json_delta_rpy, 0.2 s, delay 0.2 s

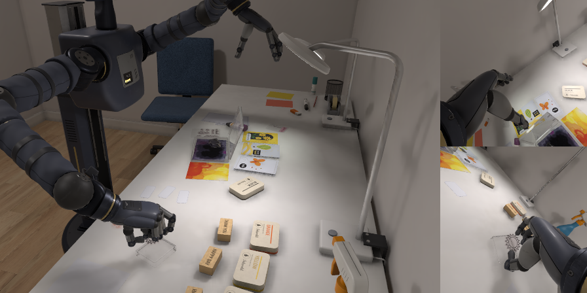R 471 -582 44, 20 11 -97, 84 49 22, 25, tips 16 19 107, 16 75 108, 6 45 64, -10 42 57, -22 41 52. L 604 -90 370, 0 0 -100, -100 0 0, 96, tips 15 12 123, 21 -106 124, 4 -106 125, -13 -107 122, -28 -104 102. Camera 770 -1145 599, -23 86 -45, 97 26 1

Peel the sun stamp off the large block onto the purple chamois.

{"right": {"position": {"x": 25.5, "y": 37.8, "z": 4.9}, "rotation": {"roll": 0.0, "pitch": 1.0, "yaw": -2.3}, "grip": 0.10}}
